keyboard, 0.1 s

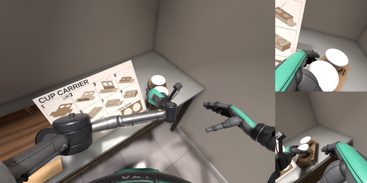R 282 419 224, -78 58 24, 28 -2 96, 96, tips 15 -11 123, 21 105 124, 4 105 126, -13 106 121, -28 104 103. L 128 507 419, 43 64 63, 82 1 -57, 96, tips 15 14 122, 21 -113 120, 4 -106 125, -12 -107 122, -27 -102 104. Base. Head -2 47. Camera 601, 0 76 64, 100 0 0

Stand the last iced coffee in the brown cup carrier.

L> index 0 2 1
